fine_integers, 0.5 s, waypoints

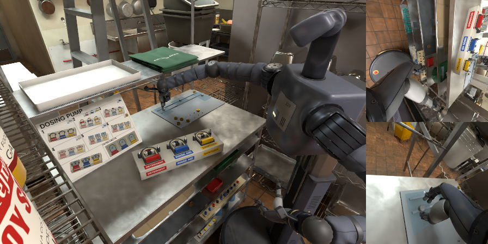R 607 -604 61, 0 0 -100, -2 -100 0, 29, tips 15 25 125, 24 69 126, 6 69 125, -10 40 66, -21 39 59. L 193 176 102, -13 -99 -5, -51 3 86, 96, tips 15 12 123, 21 -106 124, 4 -106 125, -13 -107 122, -28 -104 102. Base. Camera 531 671 771, -4 -83 -56, -100 6 -1
60653,-60425,6065,-31406,335,-35,2942,1487,2470,12475,2386,6916,12582,647,6908,12504,-993,4045,6586,-2146,3930,5927,19339,17566,10153,15392,-5373,3087,9600,1507,1201,12308,2107,-10566,12423,401,-10620,12530,-1251,-10690,12154,-2812,-10438,10222,0,0,0

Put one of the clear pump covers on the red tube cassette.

60451,-60333,3837,-31407,343,-33,2894,1488,2507,12493,2382,6910,12584,646,6870,12553,-993,4022,6504,-2124,3926,5920,19301,17576,10153,15392,-5372,3087,9600,1507,1201,12308,2107,-10566,12423,401,-10620,12530,-1251,-10690,12154,-2812,-10437,10222,0,-9,1
